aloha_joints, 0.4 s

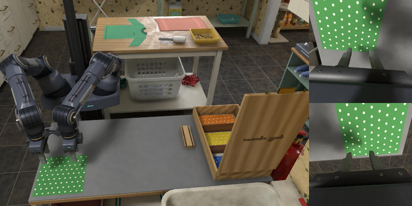R joints -11 61 12 47 -30 81 -65, 633 -74 79, -1 0 -100, 100 0 -1, 45. L joints -16 63 5 44 -24 81 -66, 633 50 79, -1 0 -100, -100 0 1, 45. Torso joints 491. Base. Camera 1396 294 946, -78 9 -62, 10 99 2
[-0.278, 1.105, 0.094, 0.759, -0.419, 1.418, -1.150, 0.41, -0.196, 1.069, 0.210, 0.812, -0.524, 1.412, -1.142, 0.41, 0.491, 0.000, 0.000, 0.000]

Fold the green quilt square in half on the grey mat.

[-0.260, 1.329, 0.088, 0.422, -0.423, 1.503, -1.232, 0.41, -0.189, 1.274, 0.197, 0.512, -0.532, 1.472, -1.234, 0.41, 0.491, 0.000, 0.000, 0.000]
